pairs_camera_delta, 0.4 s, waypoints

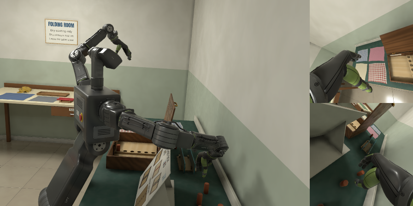R 228 338 1312, -9 96 27, -18 -29 94, 43, tips 15 18 125, 24 75 126, 6 76 125, -10 40 66, -21 39 60. L -232 -319 1908, -6 97 23, -88 5 -48, 96, tips 15 12 123, 21 -106 124, 4 -106 125, -13 -107 122, -28 -104 102. Base. Camera 777, 6 -97 -23

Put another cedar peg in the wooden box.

R: position x=-3 y=+52 z=-12 rotation rx=-2.2 ry=+0.4 rz=-2.0 grip=+1 thumb thumb_x=+0 thumb_y=+0 thumb_z=+0 index index_x=+0 index_y=+0 index_z=+0 middle middle_x=+0 middle_y=+1 middle_z=+0 ring ring_x=+0 ring_y=+1 ring_z=-1 little little_x=+0 little_y=+0 little_z=+0 | L: position x=+0 y=+0 z=+0 | base forward=+0 left=+0 turn_left=+0.0
